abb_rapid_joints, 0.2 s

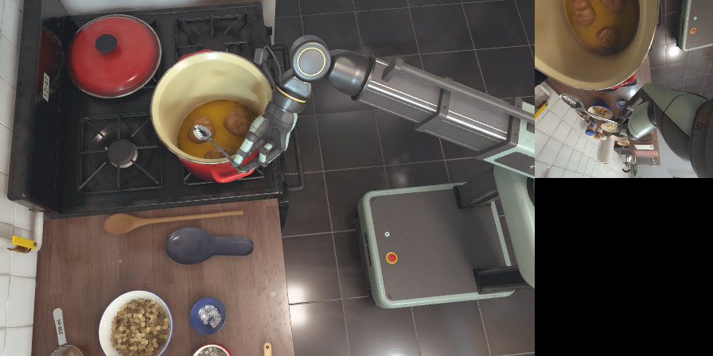R joints 21 102 114 114 48 -84 125, 762 -86 307, 74 67 -5, -17 11 -98, 0, tips 14 40 124, 24 50 125, 5 53 125, -11 43 56. Torso joints 700. Camera 739 177 1059, -4 -29 -96, -100 10 1
MoveAbsJ [21.4,102.2,113.6,113.6,48.2,-84.3,125.2], vmax, fine, tool0;
g_MoveTo 0.0;
Set_thumb [14.0,40.1,123.7];
Set_index [24.0,50.1,125.2];
Set_middle [5.5,52.8,124.7];
Set_ring [-10.7,42.8,55.5];
Set_torso [700.3];

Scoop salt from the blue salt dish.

MoveAbsJ [26.5,100.6,134.3,134.2,61.0,-93.3,138.3], vmax, fine, tool0;
Set_thumb [16.8,57.4,116.4];
Set_index [20.6,40.4,121.1];
Set_middle [5.2,45.4,120.7];
Set_ring [-10.2,42.4,55.7];
